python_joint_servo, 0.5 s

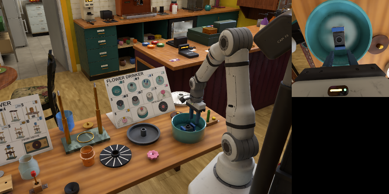R joints 31 14 131 0 36 -102, 385 -182 86, 0 -1 -100, 95 -32 0, 42. Torso joints 394. Base. Camera -173 786 818, 61 -63 -48, -73 -69 -1
arm.servo_j([0.535, 0.239, 2.282, 0.006, 0.624, -1.787])
arm.gripper.move(0.042)
torso.move(0.394)
base.move(0.000, 0.000, 0.000)

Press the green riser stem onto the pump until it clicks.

arm.servo_j([0.759, 0.216, 2.105, 0.005, 0.824, -2.019])
